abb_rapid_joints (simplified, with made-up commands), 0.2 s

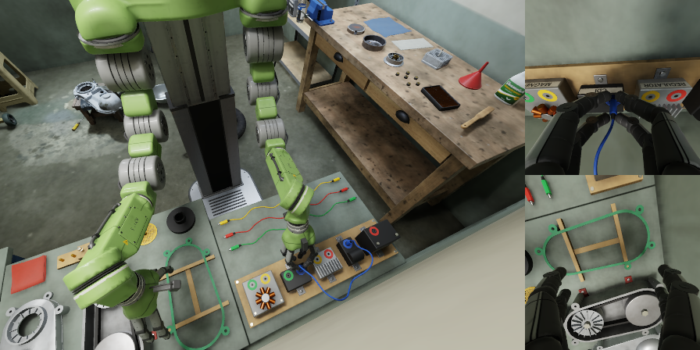R joints 13 23 52 44 118 155 116, 611 -301 160, 7 5 -100, 97 -23 6, 126, tips 18 -74 147, 18 74 147, -18 74 147, -18 -74 147. L joints -12 3 55 52 29 -103 -51, 648 89 75, 42 -3 -91, 9 100 0, 4, tips 18 11 146, 18 -10 146, -18 -11 146, -18 12 146. Torso joints 692. Base. Camera 763 -110 830, -50 24 -83, 40 92 3
T_ROB_R: MoveAbsJ [12.8,23.2,52.0,43.9,118.1,154.9,116.5], v10, fine, tool0;
T_ROB_R: g_MoveTo 126.1;
T_ROB_R: Set_thumb [18.4,-73.8,146.7];
T_ROB_R: Set_index [18.4,73.7,146.7];
T_ROB_R: Set_middle [-18.4,73.7,146.7];
T_ROB_R: Set_ring [-18.4,-73.7,146.7];
T_ROB_L: MoveAbsJ [-12.2,2.9,55.0,52.5,28.9,-103.0,-51.1], v10, fine, tool0;
T_ROB_L: g_MoveTo 4.5;
T_ROB_L: Set_thumb [18.4,10.9,145.9];
T_ROB_L: Set_index [18.4,-9.6,145.6];
T_ROB_L: Set_middle [-18.4,-10.5,145.5];
T_ROB_L: Set_ring [-18.4,12.1,146.5];
Set_torso [691.6];
Set_base [0.0,0.0,0.0];

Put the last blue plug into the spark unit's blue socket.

T_ROB_R: MoveAbsJ [12.8,23.1,52.1,44.0,118.1,154.9,116.4], v10, fine, tool0;
T_ROB_L: MoveAbsJ [-12.2,1.6,57.4,53.3,30.6,-105.7,-49.6], v80, fine, tool0;
T_ROB_L: g_MoveTo 21.7;
T_ROB_L: Set_thumb [18.4,19.5,146.6];
T_ROB_L: Set_index [18.4,-18.8,147.0];
T_ROB_L: Set_middle [-18.4,-19.8,147.0];
T_ROB_L: Set_ring [-18.4,21.0,147.1];
